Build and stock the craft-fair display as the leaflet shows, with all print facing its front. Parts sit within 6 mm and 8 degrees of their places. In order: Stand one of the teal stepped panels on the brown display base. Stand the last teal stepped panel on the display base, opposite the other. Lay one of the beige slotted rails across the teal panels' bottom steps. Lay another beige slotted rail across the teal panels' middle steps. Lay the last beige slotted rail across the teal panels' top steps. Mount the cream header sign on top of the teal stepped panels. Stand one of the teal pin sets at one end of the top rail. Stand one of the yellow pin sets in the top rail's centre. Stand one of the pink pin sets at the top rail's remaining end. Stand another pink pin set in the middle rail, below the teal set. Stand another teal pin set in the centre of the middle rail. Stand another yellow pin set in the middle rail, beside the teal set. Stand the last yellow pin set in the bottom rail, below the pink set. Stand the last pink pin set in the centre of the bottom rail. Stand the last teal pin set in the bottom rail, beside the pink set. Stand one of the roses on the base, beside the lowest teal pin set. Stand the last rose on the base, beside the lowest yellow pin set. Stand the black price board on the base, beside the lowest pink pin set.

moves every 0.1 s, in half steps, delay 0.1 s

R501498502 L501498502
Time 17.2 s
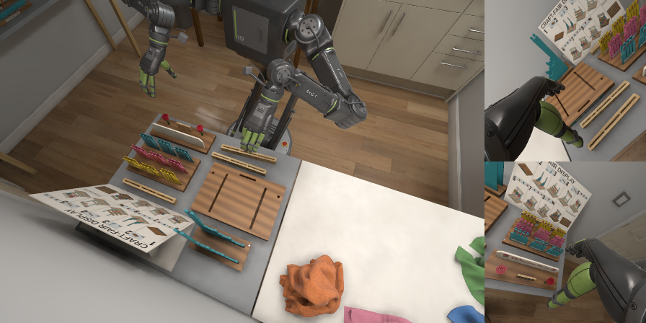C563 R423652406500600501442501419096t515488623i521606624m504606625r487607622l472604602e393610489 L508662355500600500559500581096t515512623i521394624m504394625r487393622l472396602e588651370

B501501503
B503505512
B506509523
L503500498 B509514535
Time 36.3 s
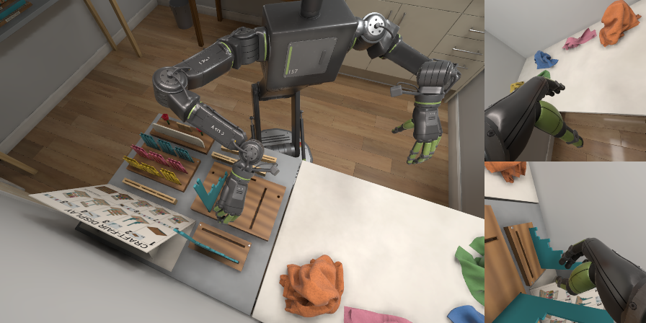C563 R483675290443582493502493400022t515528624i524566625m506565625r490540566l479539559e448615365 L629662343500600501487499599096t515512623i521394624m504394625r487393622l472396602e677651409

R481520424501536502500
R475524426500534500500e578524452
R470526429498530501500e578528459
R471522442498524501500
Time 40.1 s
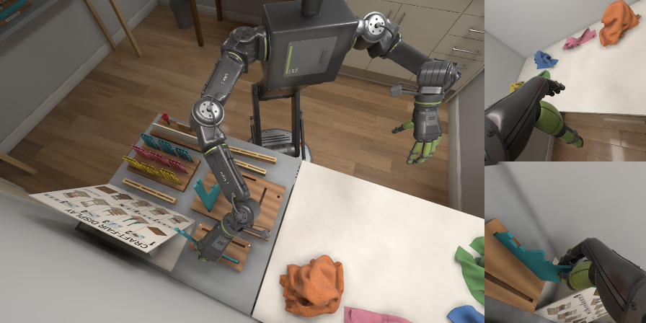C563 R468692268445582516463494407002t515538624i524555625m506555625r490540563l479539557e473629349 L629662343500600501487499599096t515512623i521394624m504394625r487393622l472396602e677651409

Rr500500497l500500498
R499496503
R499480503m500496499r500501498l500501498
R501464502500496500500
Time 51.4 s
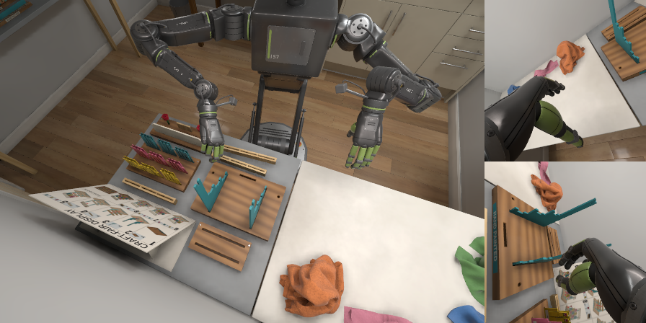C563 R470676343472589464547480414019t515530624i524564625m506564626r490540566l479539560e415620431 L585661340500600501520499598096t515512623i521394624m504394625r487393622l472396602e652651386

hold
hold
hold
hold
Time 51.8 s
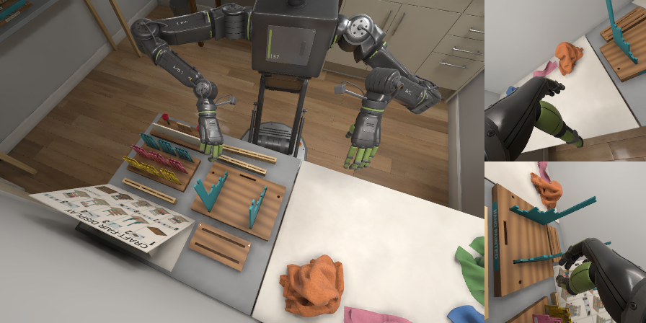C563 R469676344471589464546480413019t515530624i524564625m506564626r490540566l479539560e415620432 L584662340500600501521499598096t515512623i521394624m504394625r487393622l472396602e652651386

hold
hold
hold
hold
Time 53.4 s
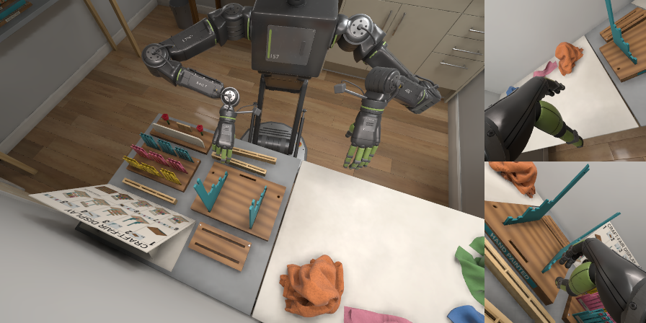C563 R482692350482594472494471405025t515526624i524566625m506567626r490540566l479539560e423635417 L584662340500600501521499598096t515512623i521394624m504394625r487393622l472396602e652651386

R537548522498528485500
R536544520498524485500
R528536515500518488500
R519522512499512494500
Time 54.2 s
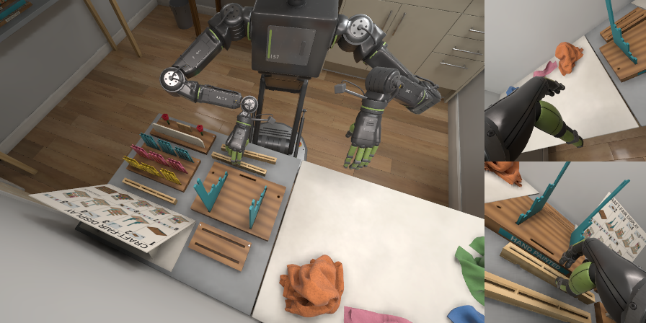C563 R493706356490596474465472411025t515526624i524566625m506567626r490540566l479539560e434650408 L584662340500600501521499598096t515512623i521394624m504394625r487393622l472396602e652651386

hold
R497514502
R493530504e502508503
R493534504
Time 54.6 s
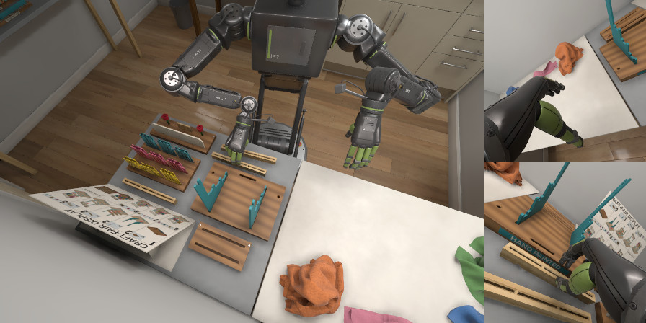C563 R493707356490596475465473410025t515526624i524566625m506567626r490540566l479539560e433651409 L584662340500600501521499598096t515512623i521394624m504394625r487393622l472396602e652651386

R497530502
R499518503
hold
hold
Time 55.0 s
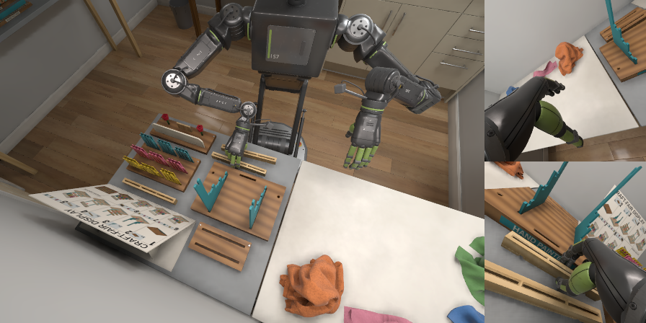C563 R492713356490596475465473410025t515526624i524566625m506567626r490540566l479539560e434653409 L584662340500600501521499598096t515512623i521394624m504394625r487393622l472396602e652651386

Rt500505500i500495500m500494500
hold
Rt500505500i500494500m500494499
Rt500499500i500499500m500498499
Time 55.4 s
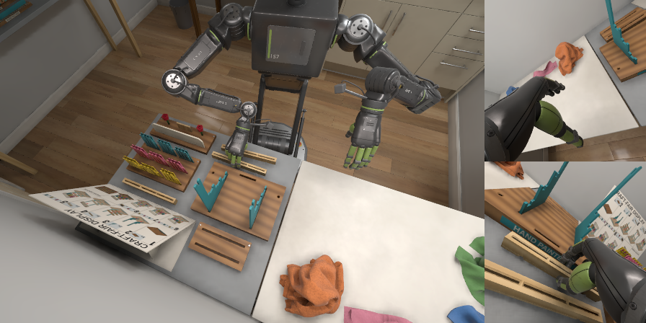C563 R492714356490596475465473410018t515529624i524563626m506563626r490540566l479539560e434653409 L584662340500600501521499598096t515512623i521394624m504394625r487393622l472396602e652651386

Rt500504499i499498499m500497499r500500499
Rt501509497i499496498m500496498r500500497l500500497
Rt501513497i499495498m500495498
Rt501512497r500500497l501500497
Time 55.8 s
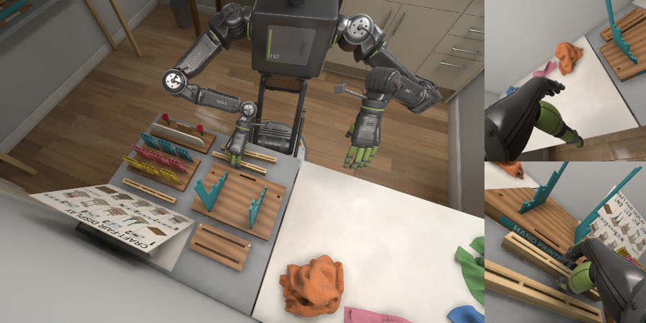C563 R492714356490596475465473410017t515530624i523562625m506562625r490540565l479539558e434653409 L584662340500600501521499598096t515512623i521394624m504394625r487393622l472396602e652651386

Rm499495498r500500497l501501498
Rl501501498
Rr500500497l500500498
R500494500r500500497l500500498
R501478494
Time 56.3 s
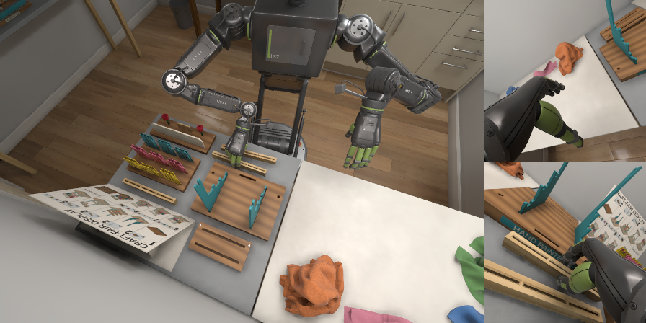C563 R492714356490596475465473410016t515531624i523562625m506562625r490540561l479540555e434653409 L584662340500600501521499598096t515512623i521394624m504394625r487393622l472396602e652651386

R502456487m500495498r500501497l500501498
R505436471e506466480
R510424451e513460471
R515430434r499501499l500501498e523462465
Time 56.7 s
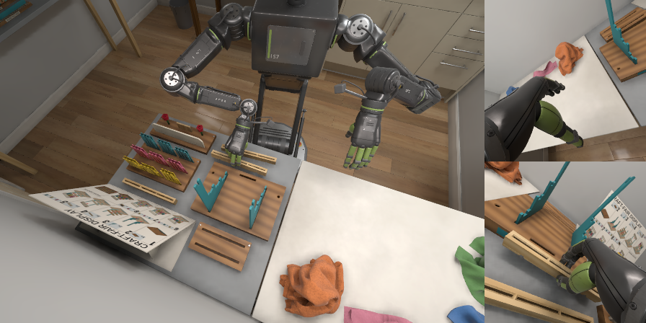C563 R493705353490596475465473410016t515530624i523562625m506561625r491541558l479541553e434649407 L584662340500600501521499598096t515512623i521394624m504394625r487393622l472396602e652651386

R519446425e531468462
R519468420498500501500e536482463
R516490424t500511497r500501499e538494467
R510510451
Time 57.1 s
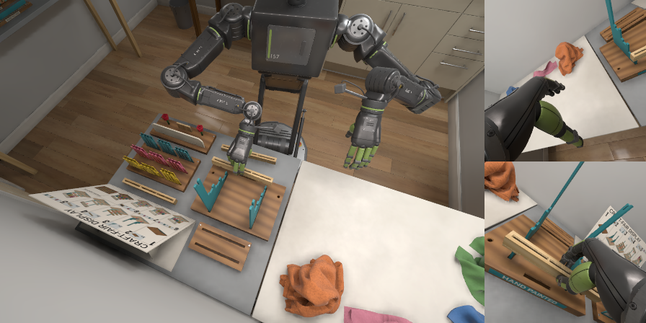C563 R497694336489596475465473410016t515530624i523562625m506561625r490542557l478542551e440642399 L584662340500600501521499598096t515512623i521394624m504394625r487393622l472396602e652651386

R504522483
R500518500
hold
hold
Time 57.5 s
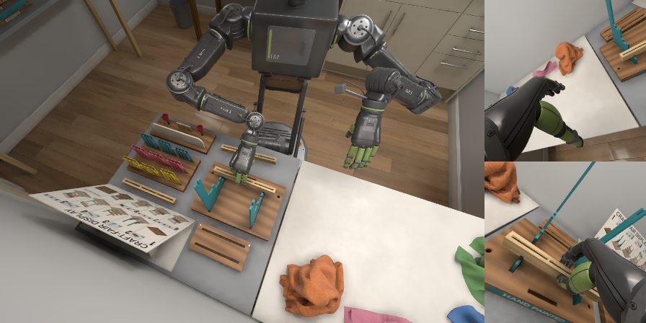C563 R499697329489596475465473410016t515530624i523562625m506561625r490542556l478542551e444644397 L584662340500600501521499598096t515512623i521394624m504394625r487393622l472396602e652651386

hold
R497500499506502499500
R496500498514502496500
R498500497514502496500
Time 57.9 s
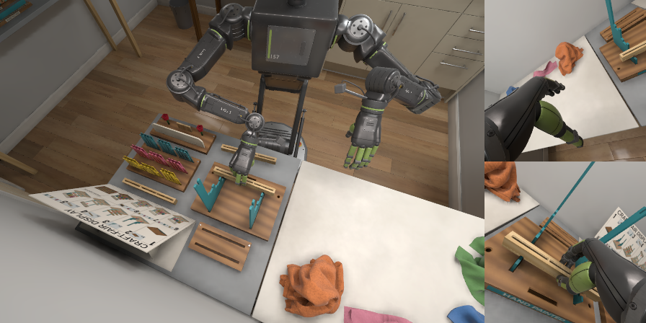C563 R499698329490597478464476410016t515530624i523562625m506561625r490542556l478542551e444644397 L584662340500600501521499598096t515512623i521394624m504394625r487393622l472396602e652651386

R499498498512502497500
R498498501
hold
hold
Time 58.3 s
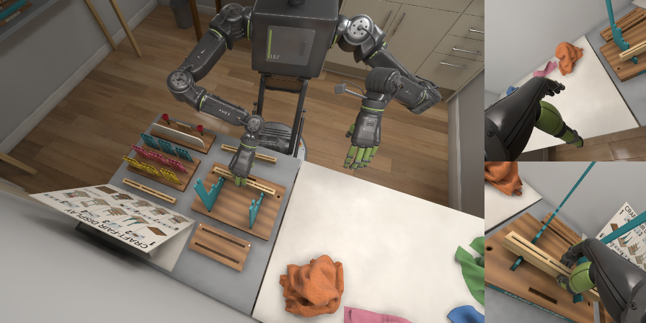C563 R499698328491599485463483409016t515531624i523562625m506561625r490542556l478542551e445643396 L584662340500600501521499598096t515512623i521394624m504394625r487393622l472396602e652651386

hold
hold
R497498502
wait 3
R499500503499498498500
R498504501498496497500
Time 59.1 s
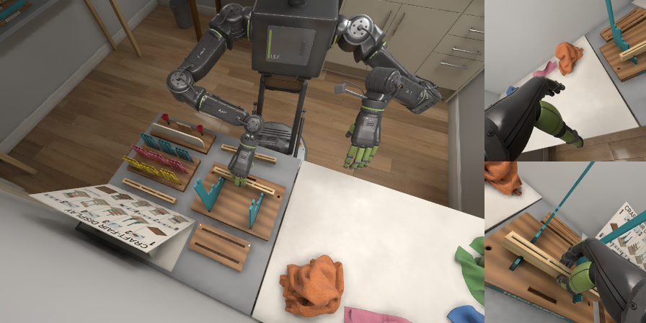C563 R498698328491598485463483409016t515531624i523562625m506561625r490542556l478542551e445643396 L584662340500600501521499598096t515512623i521394624m504394625r487393622l472396602e652651386

R498506501
R499508503
R499510503
R498508501
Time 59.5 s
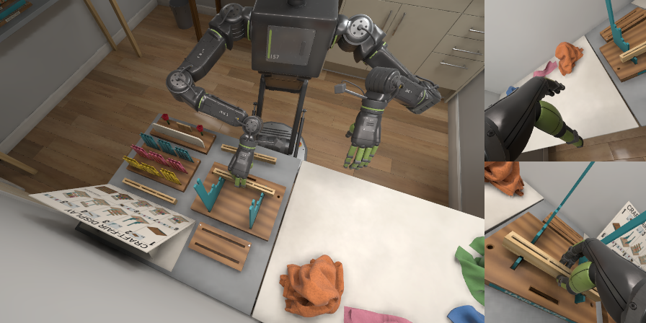C563 R498700328493598484464483408016t515531624i523562625m506561625r490542556l478542551e444644397 L584662340500600501521499598096t515512623i521394624m504394625r487393622l472396602e652651386

R498506501
R499506503
R499508503
R499506503
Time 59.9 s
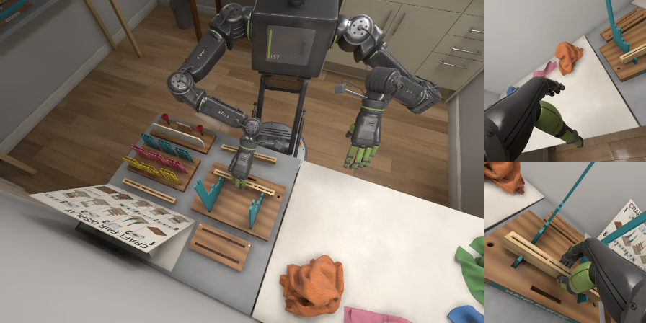C563 R498702328493598484464483408016t515530624i523562625m506561625r490542556l478542551e444645397 L584662340500600501521499598096t515512623i521394624m504394625r487393622l472396602e652651386

hold
R499498503
hold
hold
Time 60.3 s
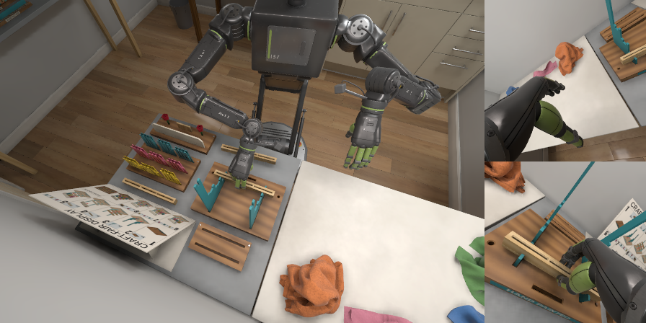C563 R498704328493598484464483408016t515531624i523562625m506561625r490542556l478542551e444646397 L584662340500600501521499598096t515512623i521394624m504394625r487393622l472396602e652651386

Rm500496499
hold
R499496503
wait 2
R499498503t500509498i500497500m500496499
Rt500503500i500499500m500499500
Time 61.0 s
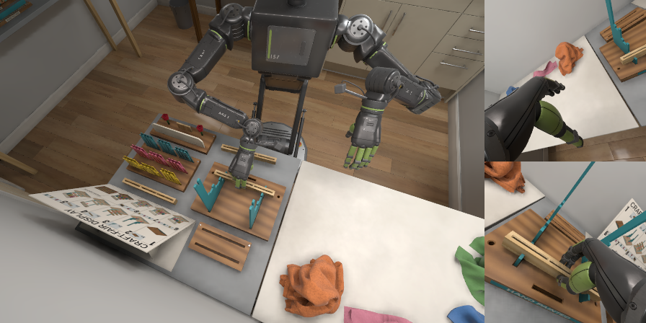C563 R498703328493598484464483408016t515531624i523562625m506562626r490542556l478542551e444646397 L584662340500600501521499598096t515512623i521394624m504394625r487393622l472396602e652651386

Rt500499500i500501500m500501500
Rt500497500i500503500m500503500
Rt500495500i500505500m500505500
Rt500494500i500505500m500506500r500500503l500498504
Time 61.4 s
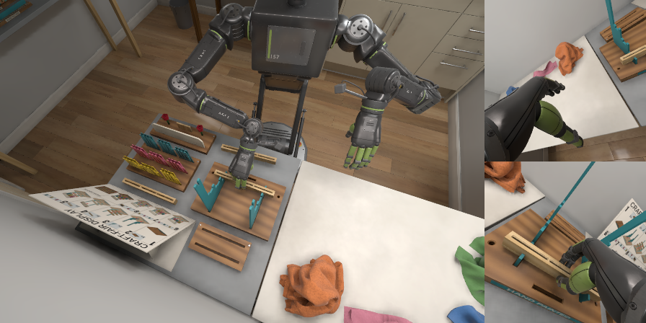C563 R499703329493598484464483408020t515529624i524564625m506564626r490542556l478542551e444646397 L584662340500600501521499598096t515512623i521394624m504394625r487393622l472396602e652651386

Rt500497500r500499504l500499503
Rm500502499r500498507l501498506
Rr500499504l500499503
Rr500500504l500500502
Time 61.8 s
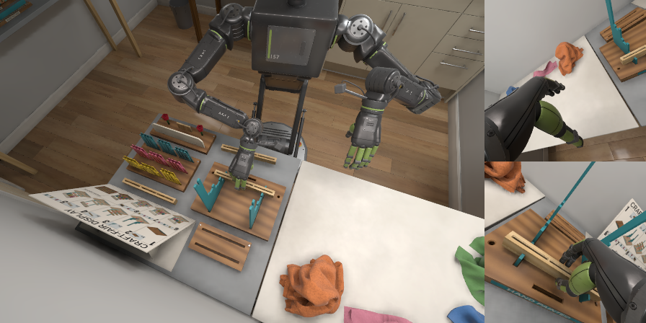C563 R499703328493598484464483408029t514524624i524568625m506569626r490541560l478540554e444646397 L584662340500600501521499598096t515512623i521394624m504394625r487393622l472396602e652651386

Rr500500502l500500502
Rr500500502
Rr500500502
R499494503r500500502l500500502
R499474503r500499501e498482497
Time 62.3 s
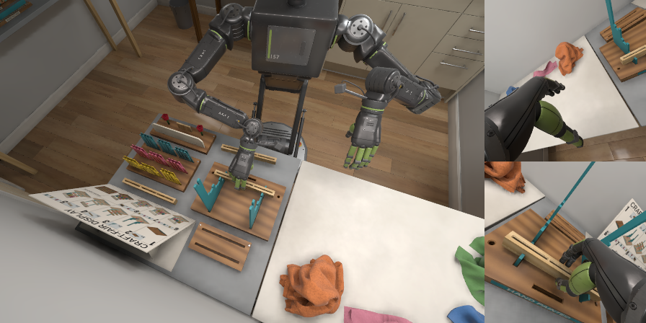C563 R499703329493598484464483408029t514525624i524569625m506569625r490541565l478539558e444646397 L584662340500600501521499598096t515512623i521394624m504394625r487393622l472396602e652651386

R499452503r500499501l501500501e493472497
R497442511502500499500e488468500
R498446527503498498500i500501500
R501472558505496497500
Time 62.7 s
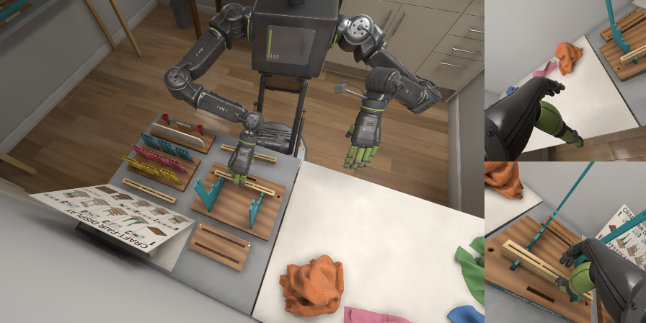C563 R499695329493599485464483408029t514525624i524569625m506569625r490540566l479539559e443641397 L584662340500600501521499598096t515512623i521394624m504394625r487393622l472396602e652651386

R504504589506496499500
R506526600508496497500e475516525
R507538599508496497500e480516522
R511546594508496497500
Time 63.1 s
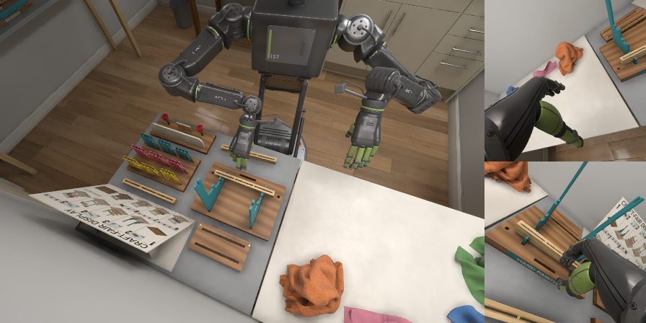C563 R500694346496599489467488406029t514525624i524569625m506569625r490540566l479539559e437641401 L584662340500600501521499598096t515512623i521394624m504394625r487393622l472396602e652651386

R513548586510494496500
R511540566508494497500
R508528547506496499500
R504514526
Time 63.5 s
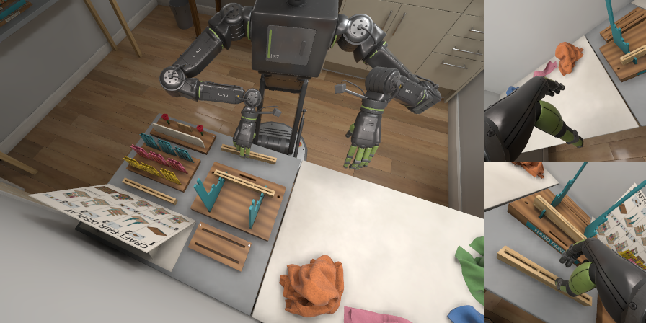C563 R502705366498600495471494404029t514525624i524569625m506569625r490540566l479539559e435648406 L584662340500600501521499598096t515512623i521394624m504394625r487393622l472396602e652651386

R501504509
hold
hold
R500514500
R500530500
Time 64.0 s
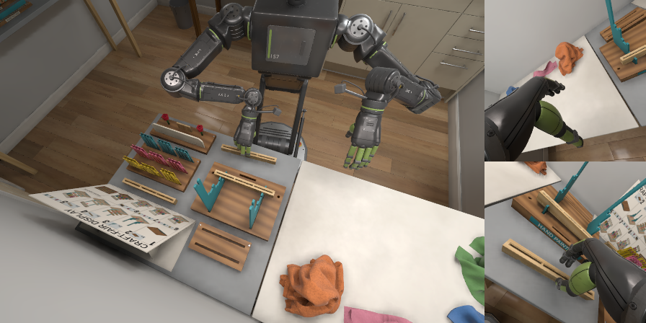C563 R503706368498600496471495404029t514525624i524569625m506569625r490540566l479539559e435649406 L584662340500600501521499598096t515512623i521394624m504394625r487393622l472396602e652651386

R499534503e506514501
R498528501e503508501
R498516501
hold
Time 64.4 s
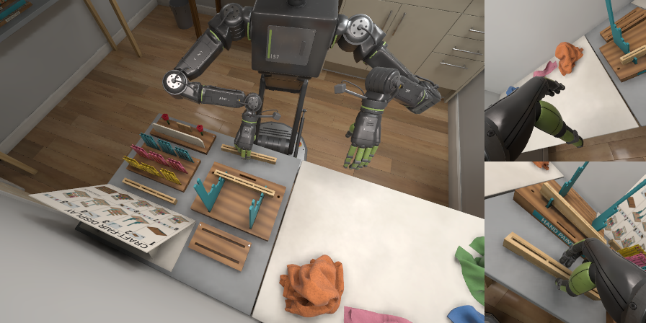C563 R503713367498600496471496404029t514525624i524569625m506569625r490540566l479539559e436652407 L584662340500600501521499598096t515512623i521394624m504394625r487393622l472396602e652651386

hold
Rt501505500i500495500m500496500
hold
Rt500505500i500495500m500496500
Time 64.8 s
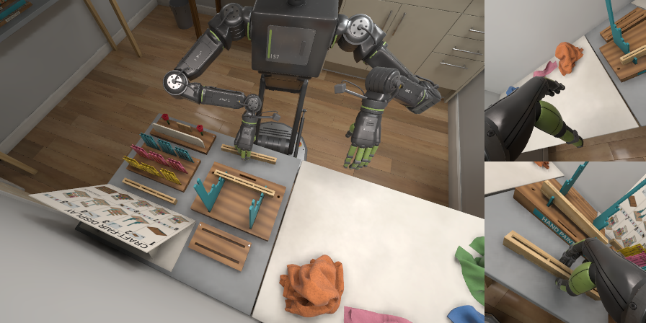C563 R503714367499600496471496404025t515527624i524567626m506567625r490540566l479539559e436653407 L584662340500600501521499598096t515512623i521394624m504394625r487393622l472396602e652651386

Rt500504500i500494500m500495500
Rt500504500i500495500
Rt500502500i500497500m500495500
Rt500503499m500499500
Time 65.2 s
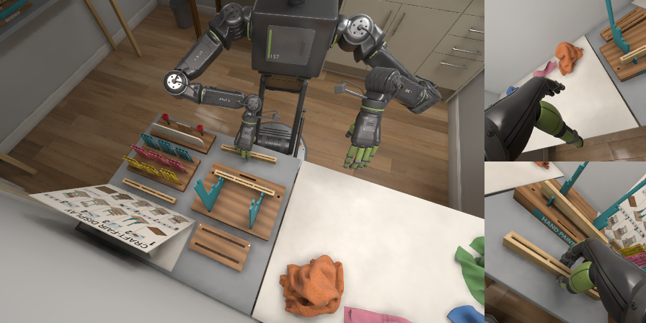C563 R503714367499600496471495404017t515530625i524562626m506563625r490540566l479539559e436652407 L584662340500600501521499598096t515512623i521394624m504394625r487393622l472396602e652651386

Rt501507498i499496499m500498499r500500498l500500499
Rt501512496i499494498m500497498r500500497l500500497
Rt501513497m500496498
Rt501513497i499493498m500495498r500500497
Rt501512497r500500497l501501498
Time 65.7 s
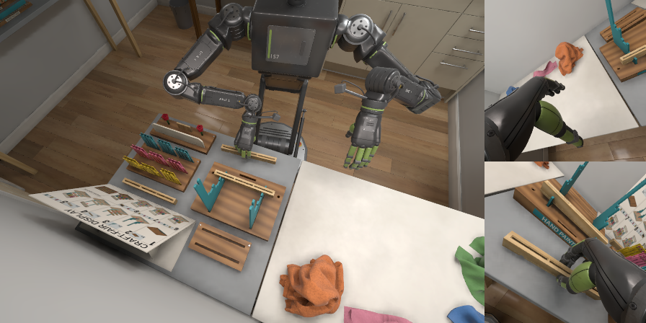C563 R503714367499600496471496404016t515531624i524562626m506562625r490540564l479539557e436652407 L584662340500600501521499598096t515512623i521394624m504394625r487393622l472396602e652651386

Rl501501498
Rm499494498r500500497l501501498
Rr500500497l500500498
R500496500
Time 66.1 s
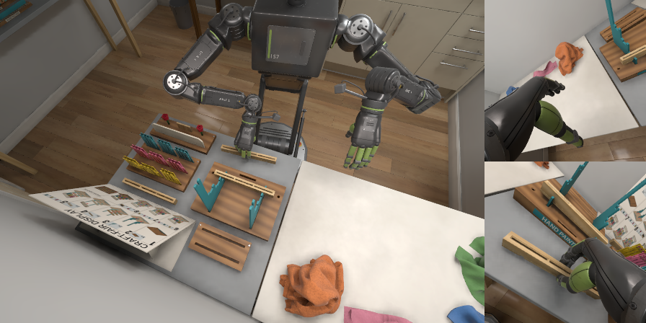C563 R503714367499600496471496404015t515531625i524562626m506562625r490540560l479541554e436652407 L584662340500600501521499598096t515512623i521394624m504394625r487393622l472396602e652651386

R497480492r500501497l500500498
R494460478
R490444457500502500500
R487434437r499501499l500501499e499456484
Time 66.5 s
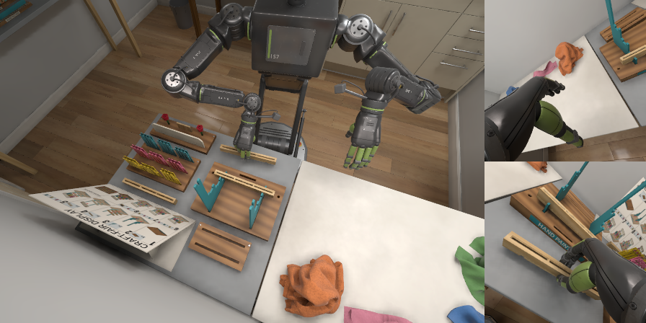C563 R502708364498600496471496404015t515531625i524562626m506562625r491541557l479540552e435650406 L584662340500600501521499598096t515512623i521394624m504394625r487393622l472396602e652651386

R486430429e501452483
R483432423498502501500e504458483
R484438421r500502499e512464481
R484444418499504498500e515466479
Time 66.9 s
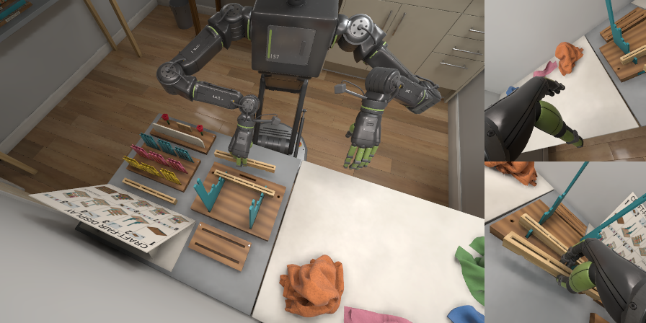C563 R499696349498600496470495405015t515531625i524562626m506562625r490541557l478541551e436641403 L584662340500600501521499598096t515512623i521394624m504394625r487393622l472396602e652651386

R484450413499504498500e520468476
R485458411498504501500
R486474412498506501500
R486492421498508501500
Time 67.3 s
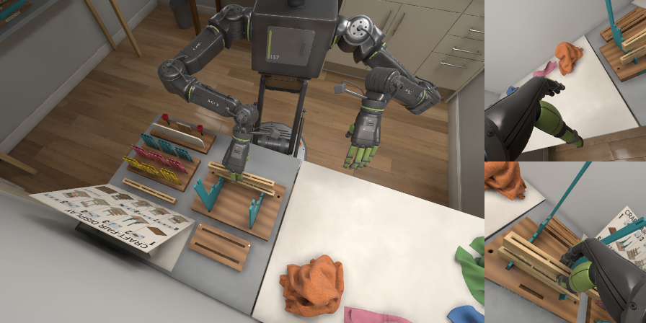C563 R496685327498600496466495406015t515531625i524562626m506562625r490543556l478541551e440634397 L584662340500600501521499598096t515512623i521394624m504394625r487393622l472396602e652652385

R491512451
R496524482
R496518498499502498500
hold
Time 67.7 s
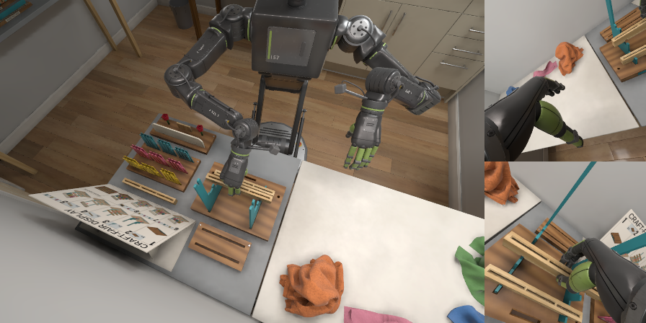C563 R494688317497600496464495407015t515531625i524562626m506562625r490543556l478541551e446635394 L584662340500600501521499598096t515512623i521394624m504394625r487393622l472396602e652652385

hold
R499500503498500501500
hold
R499498503
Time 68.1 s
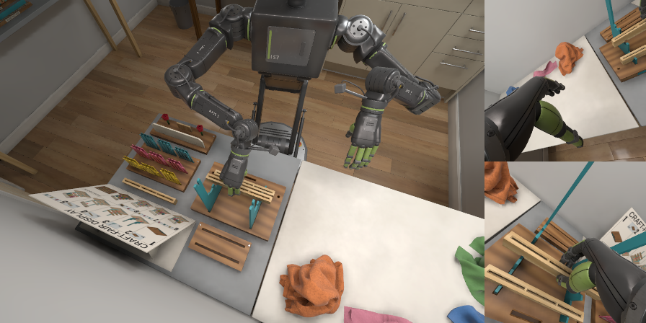C563 R494688317498600495463495407015t515531625i524562626m506562625r490543556l478541551e446636394 L584662340500600501521499598096t515512623i521394624m504394625r487393622l472396602e652652385

hold
R498502504502500499500
R498506504
R498510504
R499510503
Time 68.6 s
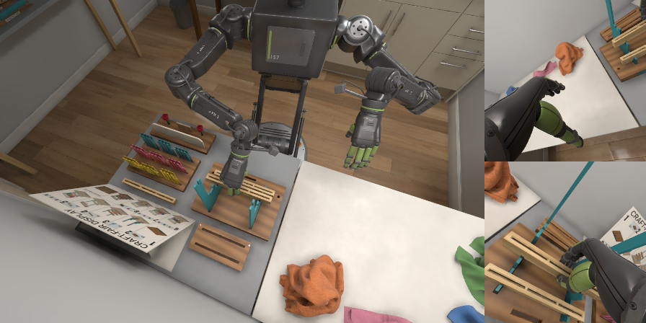C563 R494689317498600496463496407015t515531625i524562626m506562625r490543556l478541551e446637394 L584662340500600501521499598096t515512623i521394624m504394625r487393622l472396602e652652385

R498508501
R499508503
R499508503e503498498
R499506503
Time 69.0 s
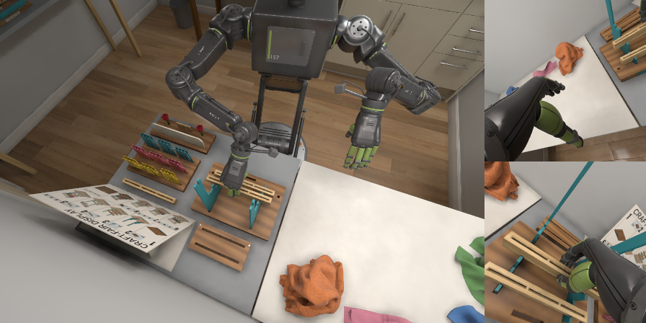C563 R494691317498600496463496407015t515531625i524562626m506562625r490543556l478541551e446638394 L584662340500600501521499598096t515512623i521394624m504394625r487393622l472396602e652652385

R499504503
R500506504
hold
hold
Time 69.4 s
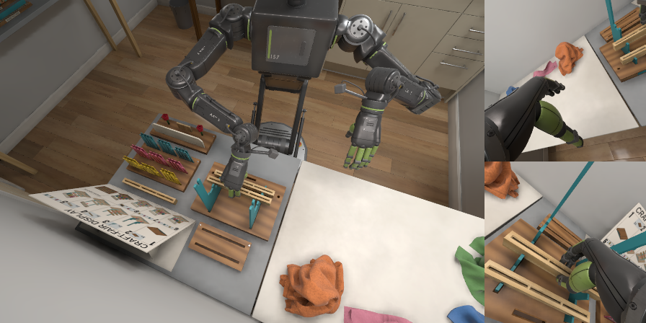C563 R494694317498600496463496407015t515531625i524562626m506562625r490543556l478541551e446638394 L584662340500600501521499598096t515512623i521394624m504394625r487393622l472396602e652651386

R499498503
hold
Rt501509497i499494498m500496498
Rt500503499i500498499m500499499
Rt500499500i500501500m500501500
Rt500497500i500503500m500503500
Rt500495500i500505500m500505500
Rt500493500i500508500m500507500r500498504l500499502
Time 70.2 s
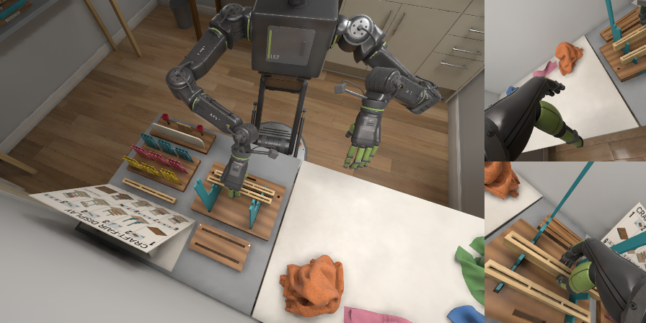C563 R494694317498600496463496407020t515529624i524564626m506564625r490543556l478541551e446638394 L584662340500600501521499598096t515512623i521394624m504394625r487393622l472396602e652651386

Rt500496500i500505500m500504500r500499504l500498505
Ri500502500r500498507l500499504
hold
Rr500500503l500500502
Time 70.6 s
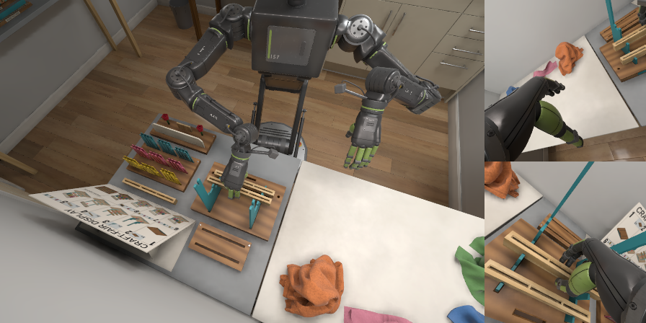C563 R494694317498600496463496407030t515524624i524570626m506569625r490541562l478540556e446638394 L584662340500600501521499598096t515512623i521394624m504394625r487393622l472396602e652651386

Rr500500502
Rr500500502
Rl500500502
R499494503r500500502
R499474503
R498452504l501500501
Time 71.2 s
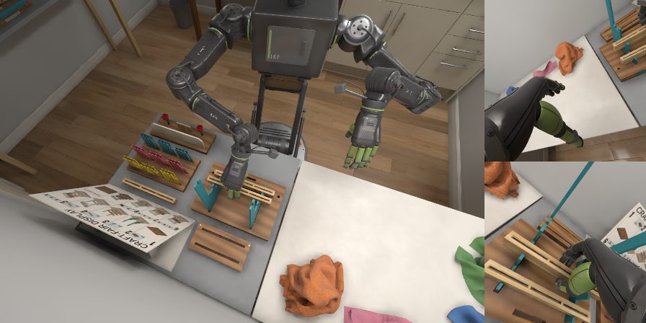C563 R494693318498600496463496407030t515524624i524569626m506569625r490541565l478540558e446638394 L584662340500600501521499598096t515512623i521394624m504394625r487393622l472396602e652651386

R493442507l501499501
R485438514
R464436529
R442434539e447466540
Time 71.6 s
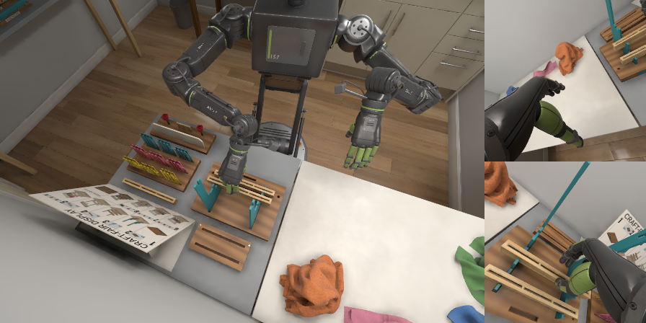C563 R493682319498600496463496407030t515524624i524569626m506569625r490541566l479539559e444633395 L584662340500600501521499598096t515512623i521394624m504394625r487393622l472396602e652651386

R425438535e446466545 Le500500500
R416444524e449474546
R408456515e453484550
R404460505e460486546
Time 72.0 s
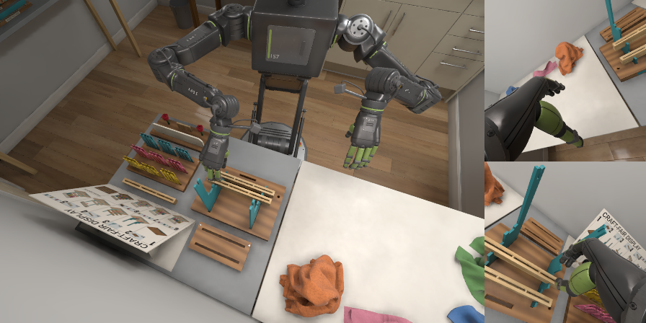C563 R478669325498600496463496407030t515524624i524569626m506569625r490541566l479539560e432627404 L584662340500600501521499598096t515512623i521394624m504394625r487393622l472396602e652651386

R400476498e465492545
R398484495
R399496492
R400506491
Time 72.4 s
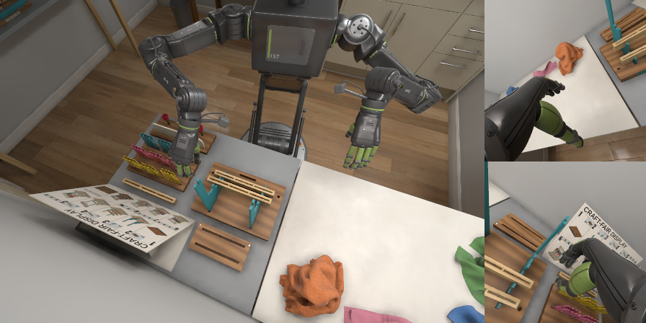C563 R456663325498600496463496407030t515524624i524569626m506569625r490541566l479539560e424624415 L584662340500600501521499598096t515512623i521394624m504394625r487393622l472396602e652651386

R400520491
R403530492
R409540493e490512518
R415552496
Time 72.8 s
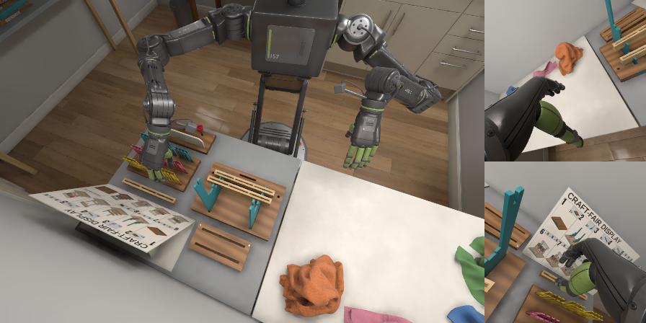C563 R436666323499600497463496407030t515524624i524569626m506569625r490541566l479539560e420627420 L584662340500600501521499598096t515512623i521394624m504394625r487393622l472396602e652651386

R422560499
R428568502
R435576505
R443580507
